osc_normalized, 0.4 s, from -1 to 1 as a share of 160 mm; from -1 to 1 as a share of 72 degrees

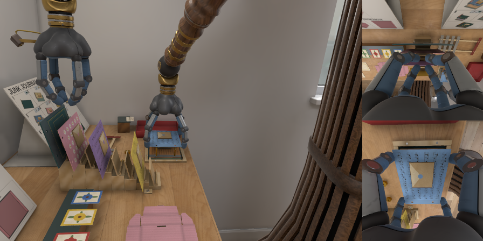R 526 -113 62, 1 -1 -100, -88 48 -1, 174, tips 0 -99 180, 94 -1 179, 0 94 179, -95 -2 179. L 731 198 268, -1 0 -100, 89 -46 0, 25, tips 0 22 179, 23 0 179, 0 -22 179, -23 0 179. Base. Camera 317 799 434, 15 -94 -30, -98 -18 6

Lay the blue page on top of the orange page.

[0.000, 0.000, 0.000, 0.000, 0.000, 0.000, -0.63, 0.000, 0.000, 0.000, 0.000, 0.000, 0.000, 0.000, 0.000, 0.000, 0.000, 0.000, 0.000, 0.004, 0.002, -0.027, 0.000, 0.000, 0.000, 0.75, 0.000, 0.000, 0.000, 0.000, 0.000, 0.000, 0.000, 0.000, 0.000, 0.000, 0.000, 0.000, 0.000, 0.000, 0.000]
